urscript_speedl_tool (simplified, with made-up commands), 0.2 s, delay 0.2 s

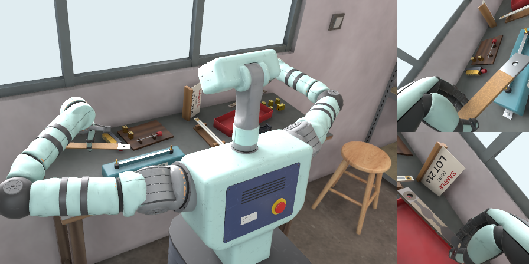R 292 807 1501, 0 100 0, -68 0 73, 14, tips 13 26 104, 17 52 106, 4 52 105. L -275 754 1004, -1 100 0, 12 0 -99, 24, tips 13 -21 104, 18 -57 106, 3 -57 105. Base. Camera 1787, 5 56 83, 100 -9 0

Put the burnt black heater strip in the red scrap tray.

right: speedl(in_tool([-0.003, 0.006, 0.058, 0.00, 0.00, 0.00]), a=5)
right: rq_move(255)
right: set_thumb([0.000, 0.000, 0.000])
right: set_index([0.000, 0.000, 0.000])
right: set_middle([0.000, 0.000, 0.000])
left: speedl(in_tool([0.000, 0.000, 0.000, 0.00, 0.00, 0.00]), a=5)
left: rq_move(227)
left: set_thumb([0.000, 0.000, 0.000])
left: set_index([0.000, 0.000, 0.000])
left: set_middle([0.000, 0.000, 0.000])
set_base([0.000, 0.000, 0.00])
